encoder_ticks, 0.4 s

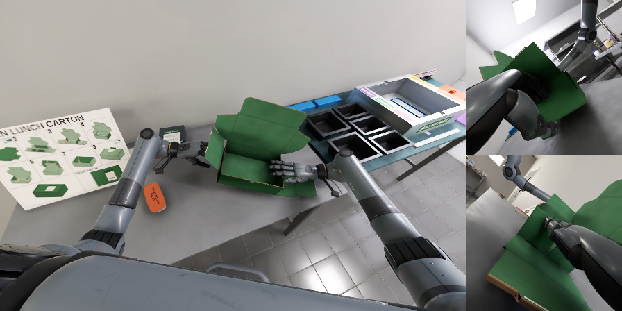R joints 23 34 -21 65 116 -81 -99, 515 -157 800, 0 60 -80, -3 80 60, 26, tips 58 103 73, 33 139 100, 6 153 101, -22 145 97. L joints 8 24 4 91 105 -86 -78, 499 152 899, 8 -71 -70, -8 70 -71, 48, tips 17 -14 123, 26 -77 124, 6 -79 125, -16 -80 121. Torso joints 699. Base. Head 8 52. Camera 121 13 1447, 61 9 -79, 14 -99 0
2314,2440,1809,2785,3367,1130,924,26,58,103,73,33,139,100,6,153,101,-22,145,97,2143,2318,2089,3086,3241,1074,1155,48,17,-14,123,26,-77,124,6,-79,125,-16,-80,121,699,0,0,2048,2140,2641

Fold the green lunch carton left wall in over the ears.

2317,2439,1795,2779,3348,1136,929,26,57,103,75,33,139,100,6,152,102,-21,136,106,2154,2317,2014,3140,3144,1131,1217,52,17,-14,123,27,-82,125,6,-83,125,-16,-80,121,698,0,0,2049,2140,2641
